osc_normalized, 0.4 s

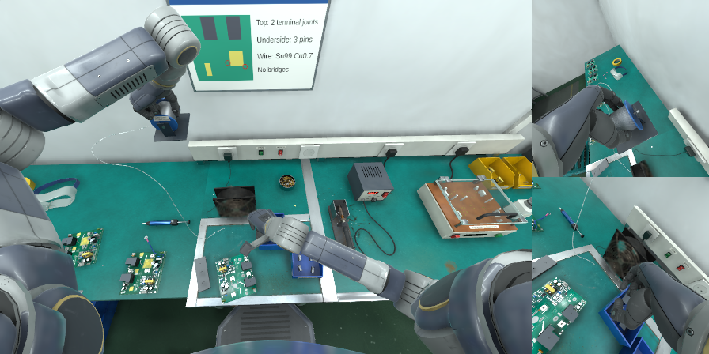R 356 21 134, -7 13 -99, 90 44 -1, 9, tips 17 30 107, 18 64 108, 7 44 74, -10 40 66, -22 39 59. L 579 249 456, 25 -2 -97, 0 -100 2, 41, tips 14 -17 124, 22 -74 126, 6 -74 125, -10 -43 56, -22 -42 51. Base. Head -2 54. Camera 108 -2 805, 58 -2 -81, -4 -100 0

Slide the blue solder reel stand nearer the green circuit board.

[0.000, 0.000, 0.000, 0.000, 0.000, 0.000, 0.82, 0.000, 0.000, 0.000, 0.000, 0.000, 0.000, 0.000, 0.000, 0.000, 0.000, 0.000, 0.000, 0.000, 0.000, 0.000, -0.085, -0.101, 0.088, 0.001, -0.002, -0.026, 0.44, 0.000, 0.000, 0.000, 0.000, 0.000, 0.000, 0.000, 0.000, 0.000, 0.000, 0.000, 0.000, 0.000, 0.000, 0.000, 0.000, 0.000, 0.000, 0.000, 0.000]
